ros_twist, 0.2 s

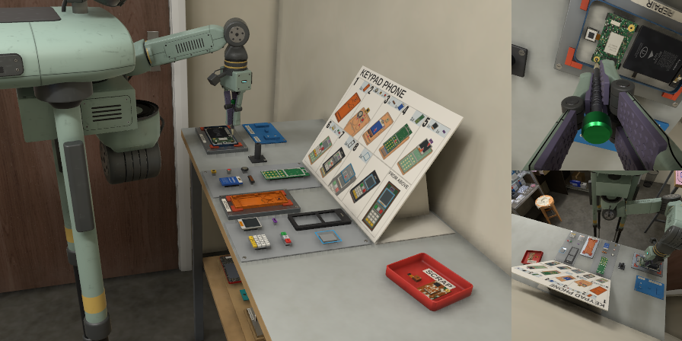R 582 258 933, 0 1 -100, -18 98 1, 6. Base. Camera 26 -1025 1420, 40 81 -42, 90 -43 3

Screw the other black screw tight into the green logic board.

twist: {linear: {x: 0.000, y: 0.000, z: 0.000}, angular: {x: 0.00, y: 0.00, z: 0.00}}
gripper: {position: 0.000}
cmd_vel: {linear: {x: 0.000, y: 0.000}, angular: {z: 0.00}}
